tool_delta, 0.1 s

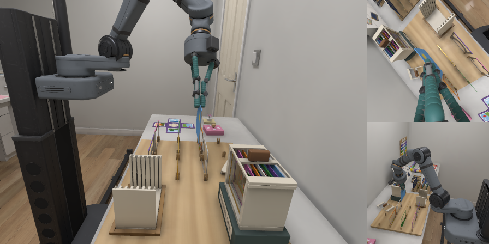R 53 140 577, 1 89 -46, -100 0 -1, 6. Base. Camera 398, 1 33 94, 100 -4 0

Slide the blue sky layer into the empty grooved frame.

R537530519500500500494 B500500500
